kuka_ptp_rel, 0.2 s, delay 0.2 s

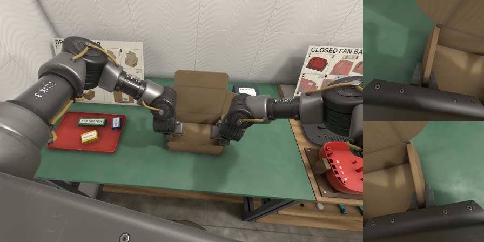R joints 80 6 -119 88 -53 -30 -18, 547 -54 26, 38 5 -92, 14 -99 0, 9. L joints 80 18 -121 101 -58 -39 -1, 522 165 27, 40 6 -91, 15 -99 0, 9. Torso joints 858. Base. Head 14 54. Camera 116 16 695, 57 14 -81, 24 -97 0

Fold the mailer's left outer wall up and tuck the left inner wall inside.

R: PTP_REL {A1 0.22, A2 0.40, A3 0.12, A4 0.95, A5 -0.10, A6 -0.24, A7 0.32}
R: GRIP(23.1)
L: PTP_REL {A1 2.14, A2 0.17, A3 1.25, A4 3.01, A5 -3.93, A6 1.44, A7 3.33}
L: GRIP(22.3)
